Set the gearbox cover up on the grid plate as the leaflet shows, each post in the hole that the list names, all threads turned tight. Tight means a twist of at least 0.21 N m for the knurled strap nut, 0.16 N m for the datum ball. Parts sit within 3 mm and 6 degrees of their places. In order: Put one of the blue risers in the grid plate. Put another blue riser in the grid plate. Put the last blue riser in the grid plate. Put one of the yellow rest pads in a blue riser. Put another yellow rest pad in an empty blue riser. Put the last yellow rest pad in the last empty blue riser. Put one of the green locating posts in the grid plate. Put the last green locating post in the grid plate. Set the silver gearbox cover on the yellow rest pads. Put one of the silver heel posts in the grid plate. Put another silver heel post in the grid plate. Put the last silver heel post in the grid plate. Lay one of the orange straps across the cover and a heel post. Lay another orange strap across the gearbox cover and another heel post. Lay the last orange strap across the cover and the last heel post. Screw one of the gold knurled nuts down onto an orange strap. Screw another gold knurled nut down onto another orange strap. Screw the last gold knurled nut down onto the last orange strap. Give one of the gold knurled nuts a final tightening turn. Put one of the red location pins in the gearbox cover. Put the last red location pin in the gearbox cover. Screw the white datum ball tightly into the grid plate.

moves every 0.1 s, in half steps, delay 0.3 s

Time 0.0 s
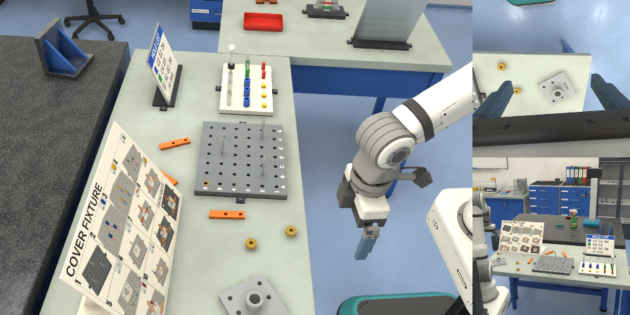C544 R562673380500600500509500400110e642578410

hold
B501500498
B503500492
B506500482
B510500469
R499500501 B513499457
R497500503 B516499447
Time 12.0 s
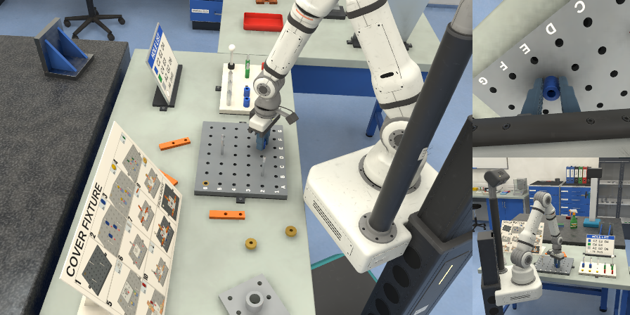C544 R528735503500600500448500415021e562591486

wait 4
R500500500500500500510
hold
hold
hold
R500492500
R500476500
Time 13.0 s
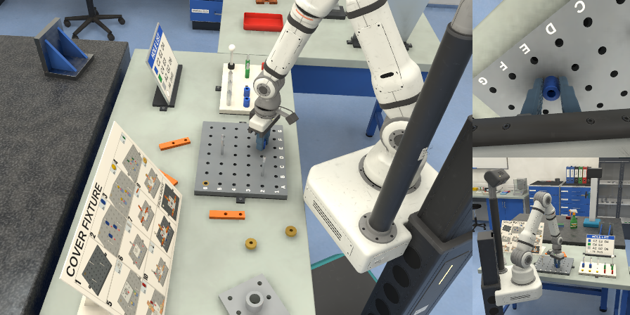C544 R528735503500600500448500415031e562591486

R501454499
R501424499
R500410506500498500500
R496420520500494500500
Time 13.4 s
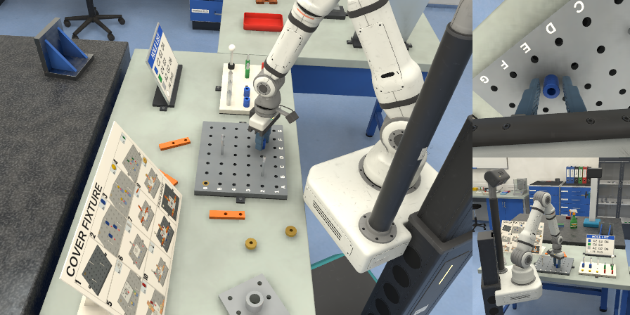C544 R528733503500600500448500415031e564590486

R490442542500488500500
R479466577500478500500
R475488605500470500503
R473506618500466500500
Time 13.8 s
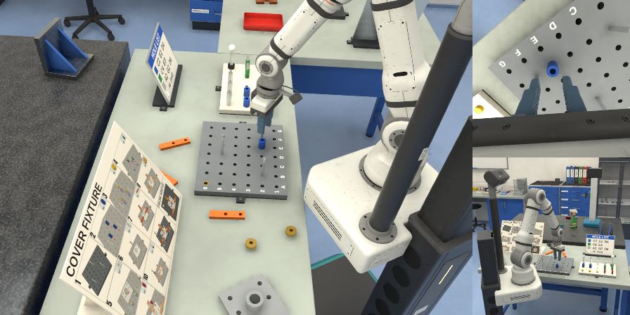C544 R528716505500600500450500414031e577583480

R473520621501464499500
R473530618501464499500
R475538611500468500500
R477544595501472501500
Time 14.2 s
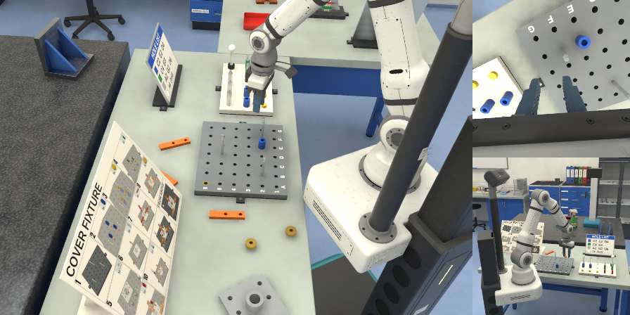C544 R523712525500600499468499405034e575586488

R483546573503478500500
R488542543503488500500
R495532521501494501500
R498520507
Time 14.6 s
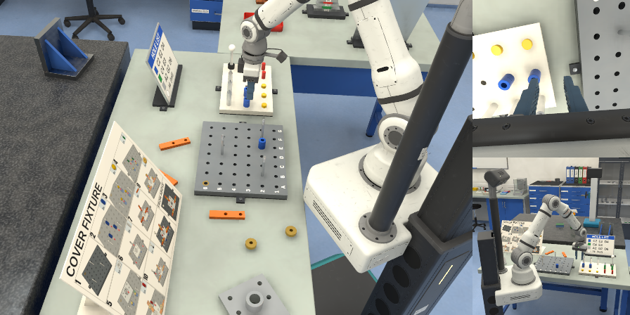C544 R518720548500600499491499400034e567596503

R500512500
hold
hold
hold
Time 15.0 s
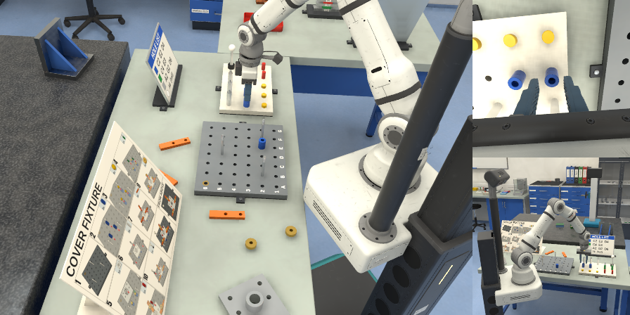C544 R516727555500600500498500400034e563602510

hold
R500514500
R500526500
R499530499
R500526497
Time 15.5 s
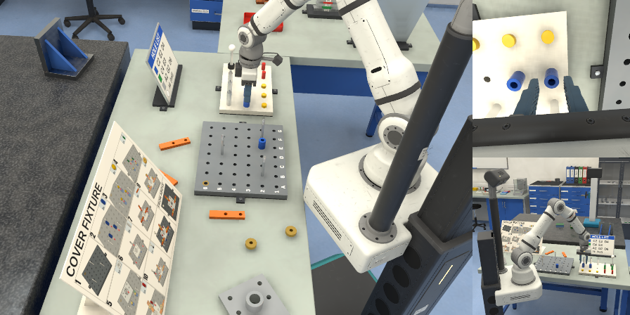C544 R516727554500600500498500400034e562602510

R501520499
R500512500
hold
hold
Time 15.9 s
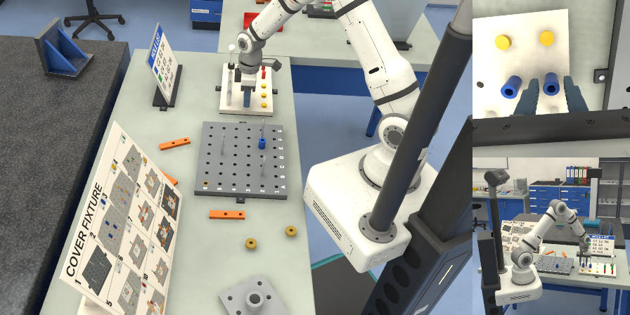C544 R516733554500600500498500400034e561605511

R500500500500500500477
hold
hold
hold
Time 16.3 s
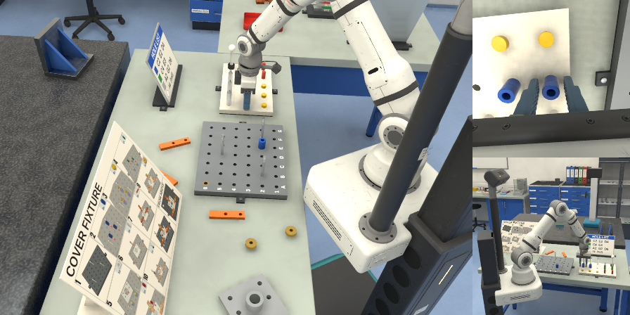C544 R516735554500600500498500400034e560605512

hold
hold
hold
hold
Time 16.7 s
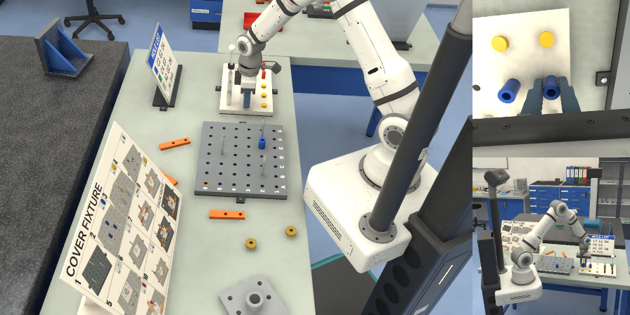C544 R516735554500600500498500400021e560606512

R501484499
R501468499
R500458500
R499456496
R497456473
R494456443
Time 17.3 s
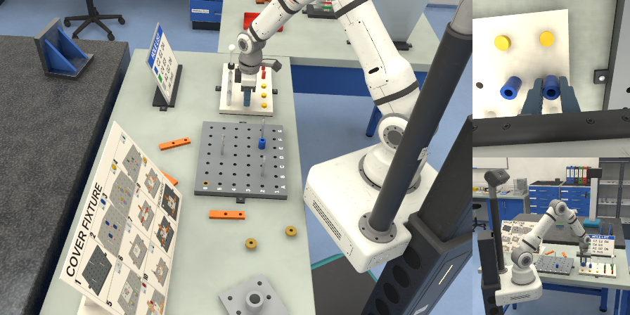C544 R516732554500600500498500400021e561604511

R486466409
R483478385
R482492372
R484500371
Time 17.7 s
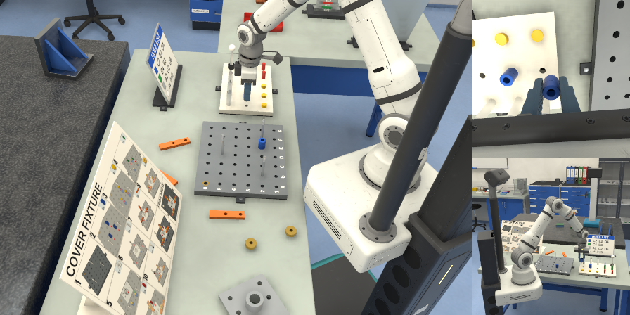C544 R515721546500600500497500400021e565596501

R482508372
R482516375
R484524386
R487530403
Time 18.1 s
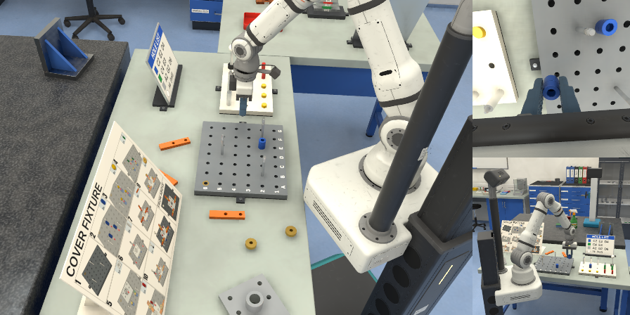C544 R511720519500600501497501400021e564591487

R491532435
R494532464
R499524487
R500514497
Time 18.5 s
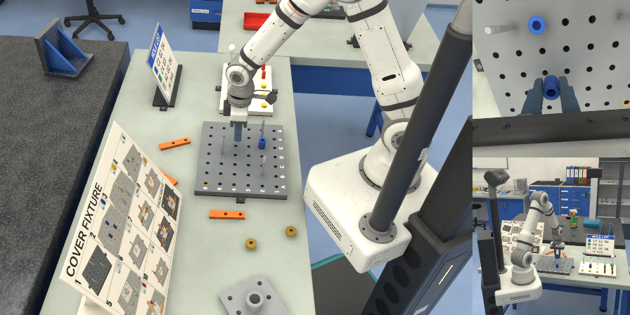C544 R508725498500600501497501400021e560591480

R500506500
hold
hold
R500500500
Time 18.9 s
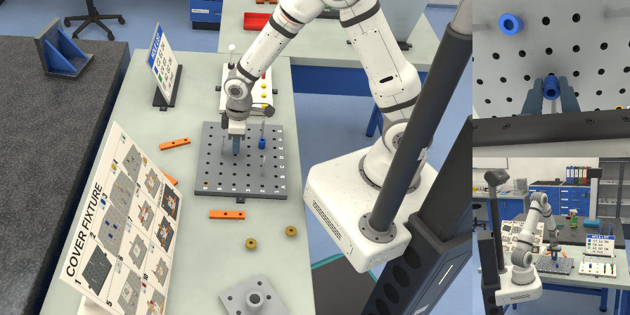C544 R508730494500600500497500400021e556593479

hold
R500502500
R500504500
R500506500
R500506500
hold
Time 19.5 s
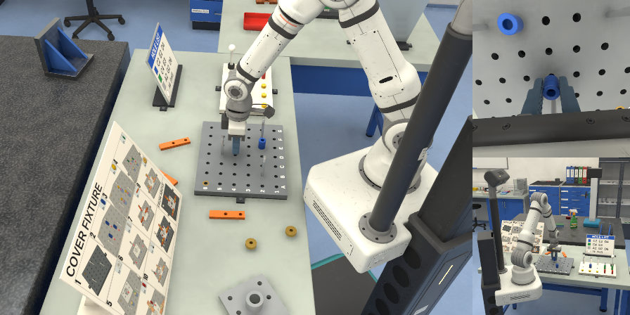C544 R508730494500600500497500400021e556594479

R500502500
R500506500
R500508500
R500510500
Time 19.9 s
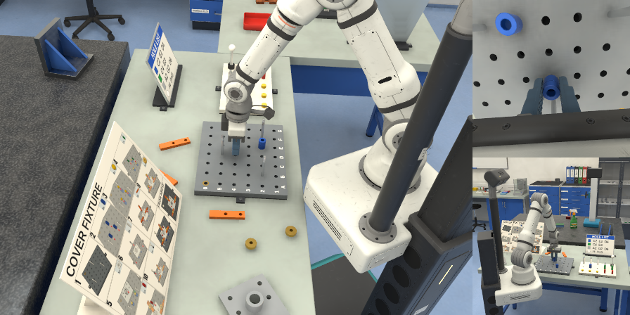C544 R508731494500600500497500400021e555594479

R501510499
R501510499
R500510500
hold
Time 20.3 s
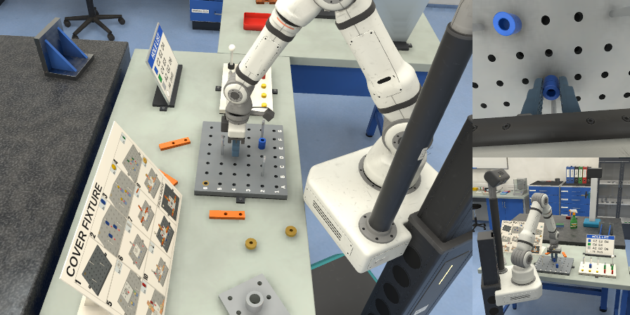C544 R507733494500600500497500400021e554595480

R500500500
hold
hold
hold
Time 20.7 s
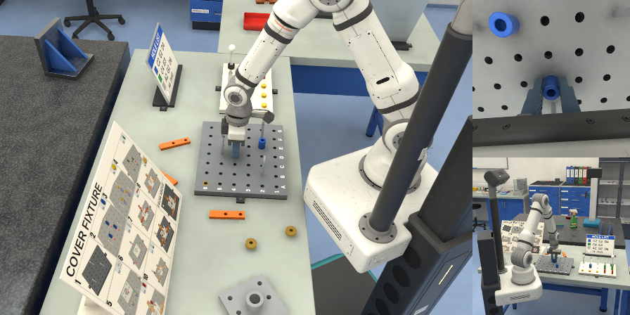C544 R508735494500600500497500400021e553596480

hold
hold
R500500500500500500510
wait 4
R500486500
R500468500
R502452511
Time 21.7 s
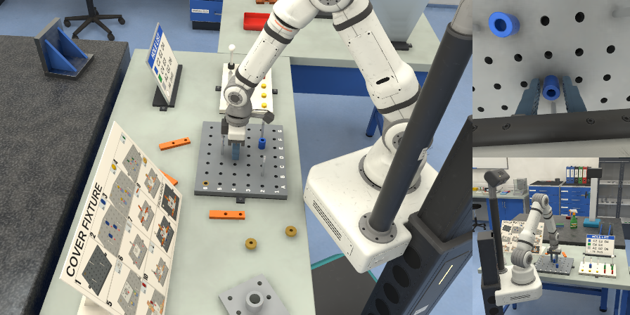C544 R508735494500600500497500400031e553596480

R504446531
R508450564
R510462599
R512476622
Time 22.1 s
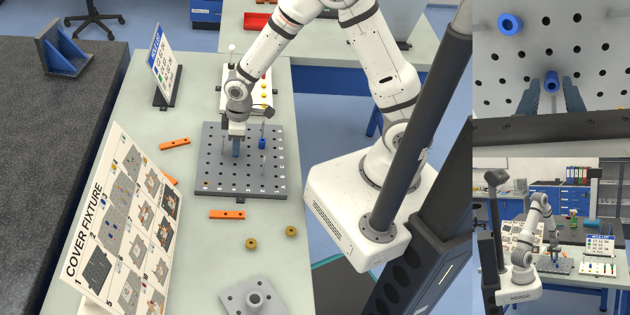C544 R508727495500600500498500400031e559592480

R515484631501500499503
R516490632
R516496632
R516502632
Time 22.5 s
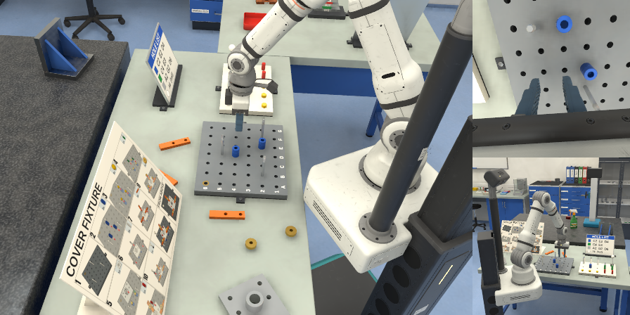C544 R510720513500600500498500400031e563591486

R516508632
R514514624
R511520612
R510526584
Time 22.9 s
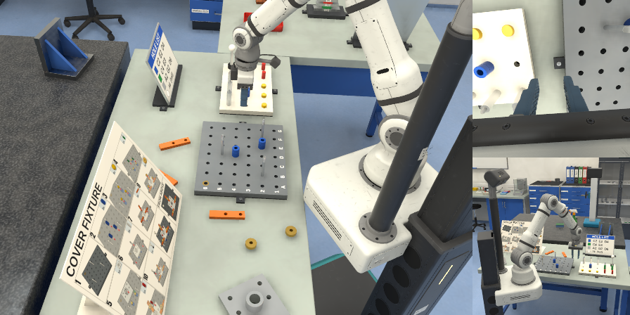C544 R513719542500600500498500400034e565595500

R508530553
R502524526
R500516508
R500510500
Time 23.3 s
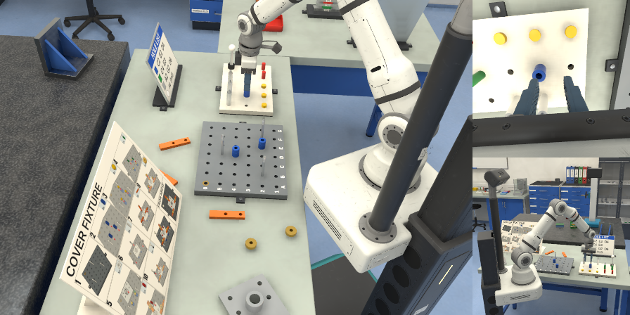C544 R516724566500600500498500400034e564605515

hold
hold
R500500500
R500512500
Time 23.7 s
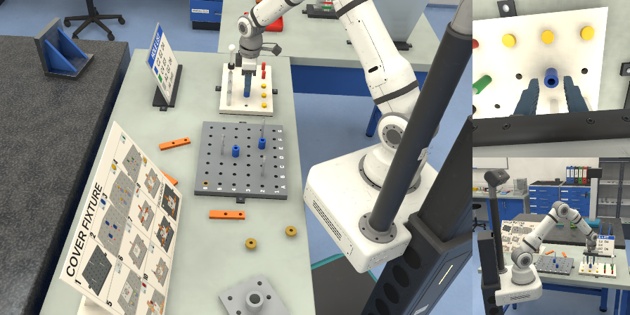C544 R517727568500600500498500400034e563607516

R500526500
R499530501
R500526500
R500518500
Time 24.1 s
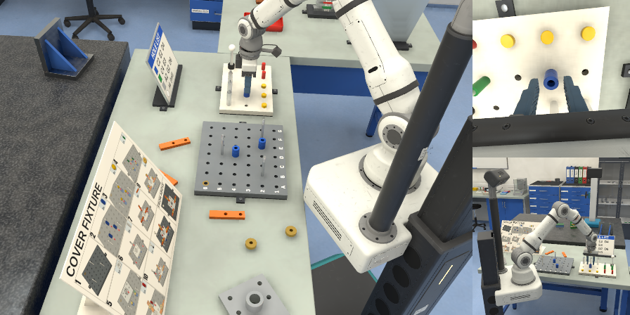C544 R517730568500600501498501400034e562608517

R501512499
hold
hold
R500498500500500500477
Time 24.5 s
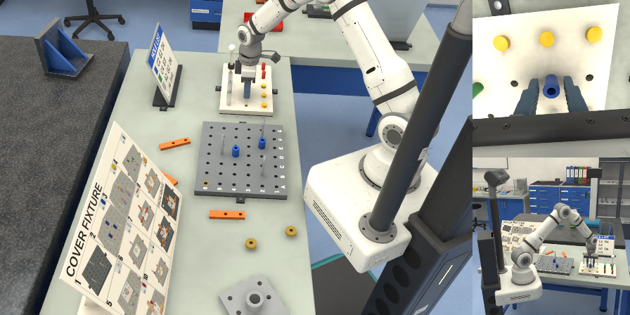C544 R516734568500600500498500400034e561610519

hold
hold
R500500500
hold
hold
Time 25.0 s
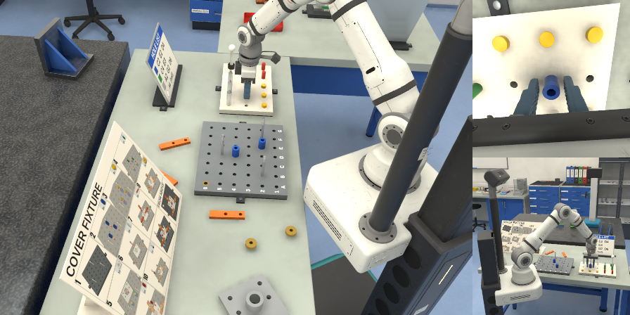C544 R517734568500600500498500400032e561610519

hold
hold
R500486500
R500470500
R501458499
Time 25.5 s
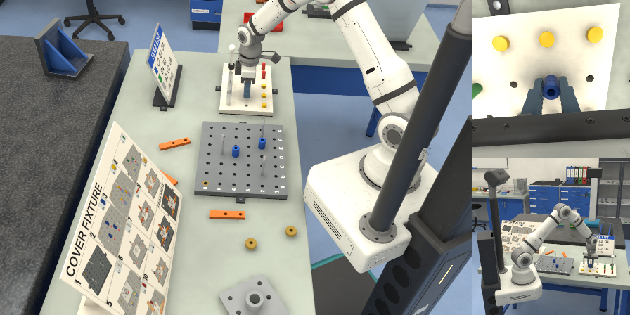C544 R516734568500600500498500400021e561610519

R502454496
R504446475500504500500
R506438448500510500500
R512436413500516500500
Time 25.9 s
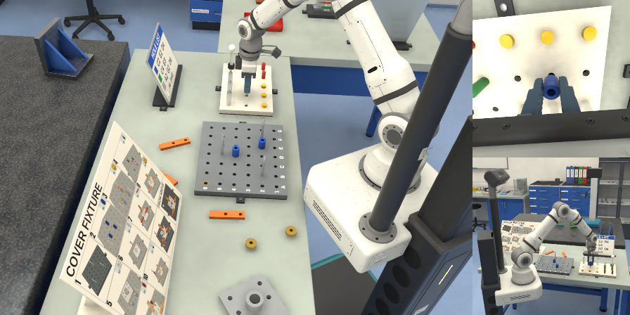C544 R517727568500600500498500400021e563606516

R514444386497520500500
R517456372497522500500
R518466366499522499500
R518476363500524500500
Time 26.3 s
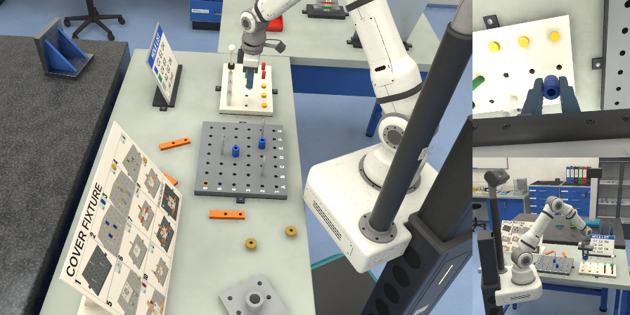C544 R519714551500600501487500401021e569594503

R518484363500524500500
R518496363497524500500
R518506363497524500500
R518522366497524500500
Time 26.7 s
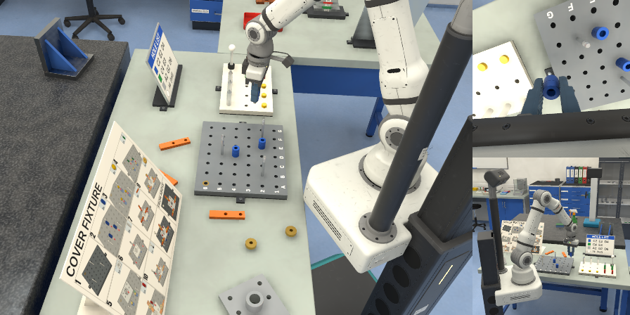C544 R522709523500600501470501405021e577584485

R516540373499522501500
R514562394499518501500
R509578421499514499500
R505574455499508499500
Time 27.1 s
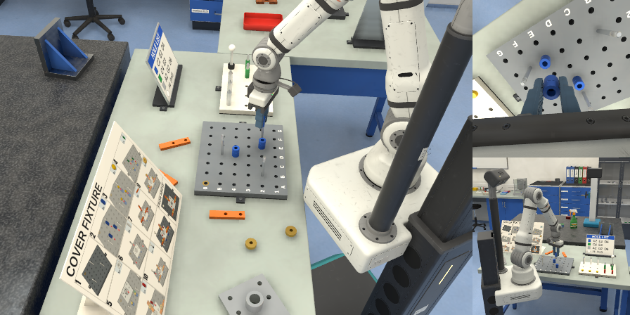C544 R526713495500600501454500411021e579581474

R502556482499504501500
R503534494499502501500
R501518499
R499508499
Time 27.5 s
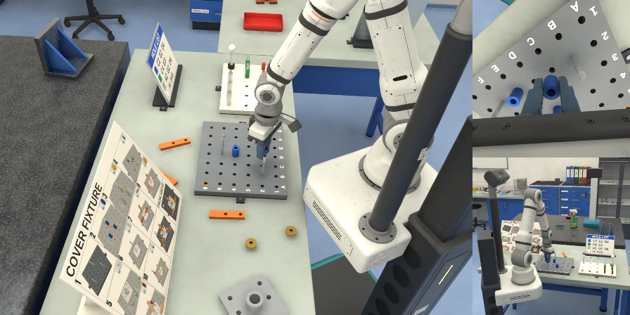C544 R527727483500600500448500415021e568586473

hold
hold
hold
R500500503
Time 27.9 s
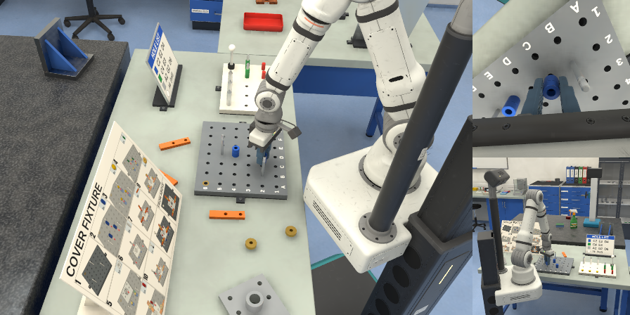C544 R527730483500600500448500415021e565587474

R500504503
R500506500
R500504500
R500502500
R500504500
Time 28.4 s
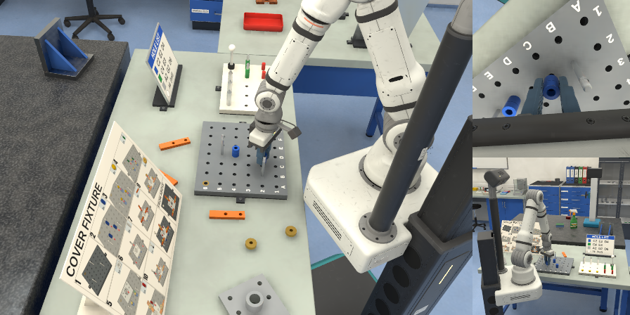C544 R527731483500600500448500415021e564587474

R500506500
R500508500
R500508500
R500510500
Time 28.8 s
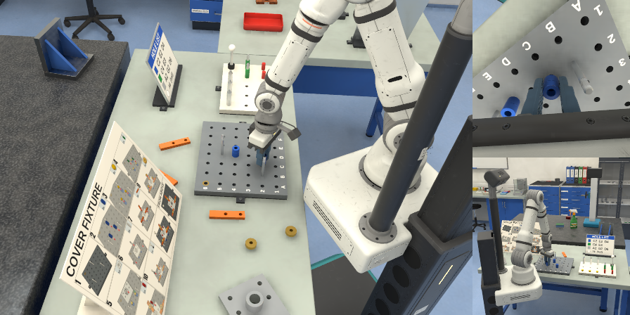C544 R527732483500600500448500415021e564588474

R500510500
R500510500
R500508500
hold
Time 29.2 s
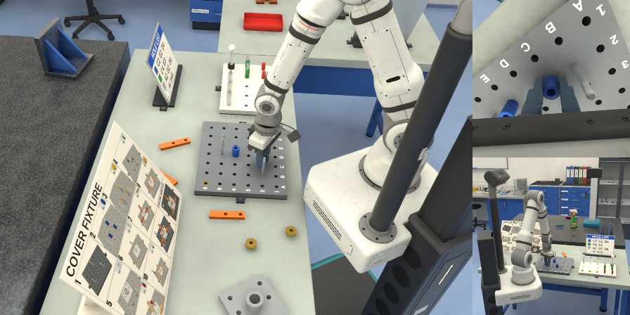C544 R527734483500600500448500415021e561589475

hold
R500500500
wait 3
R500500500500500500510
hold
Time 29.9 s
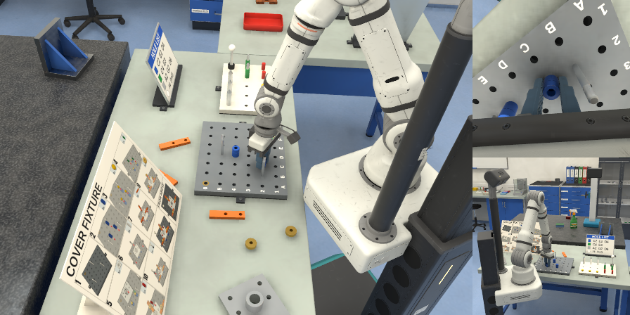C544 R527735483500600500448500415021e561590475

hold
hold
R500492500
R500474500
R501452504500498500500
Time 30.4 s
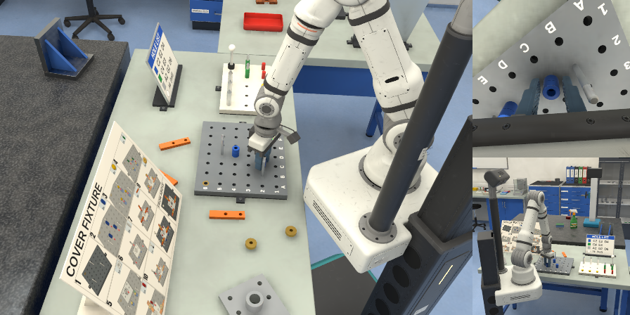C544 R527735483500600500448500415031e561590475

R502426520500496500500
R503416547500490500500
R504426584500482500500
R506448612500476500500
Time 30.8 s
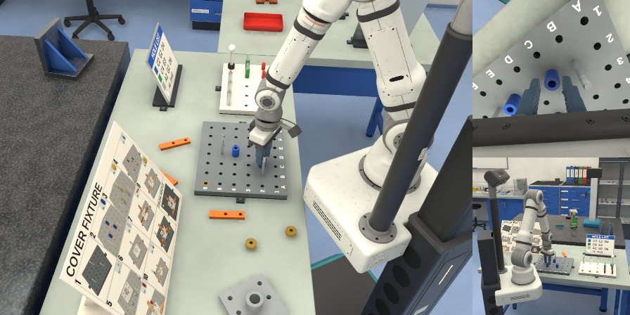C544 R527727484500600500449500414031e566587474

R505472629501474499500
R508492635501472499500
R506508636501470499500
R506520636501470499500
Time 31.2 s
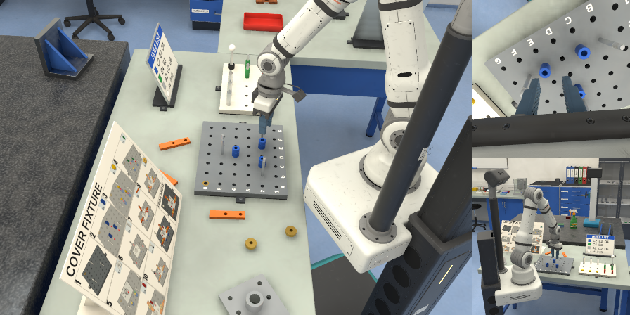C544 R529713507499600500463500407031e580582479

R506532633501472499500
R507544625500474500500
R506558609501478501500
R505564585503482500500
